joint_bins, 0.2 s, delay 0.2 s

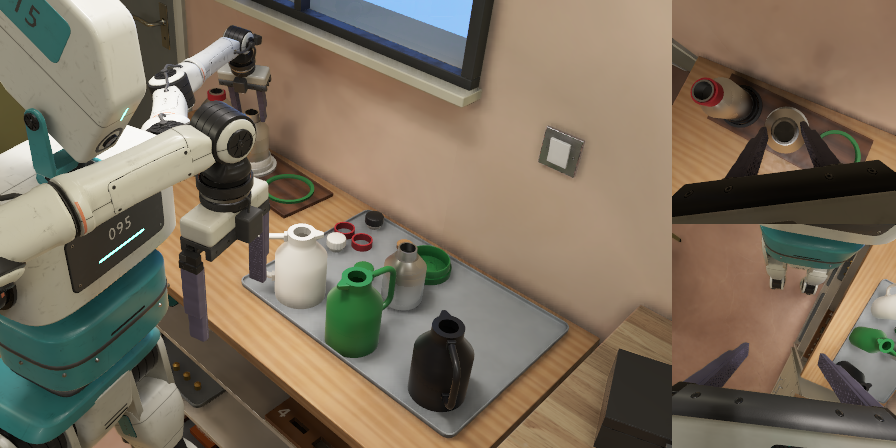R joints 136 17 -99 89 -47 96 -108, 371 -34 435, 0 0 -100, 0 100 0, 128. L joints 100 132 -84 41 -109 75 13, -195 865 176, -9 32 -94, 97 26 0, 60. Torso joints 390. Base. Camera 826 -650 1107, -36 73 -58, 88 47 5

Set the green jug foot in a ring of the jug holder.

128 128 128 128 128 128 128 255 119 129 135 133 131 134 131 120 128 128 128 128
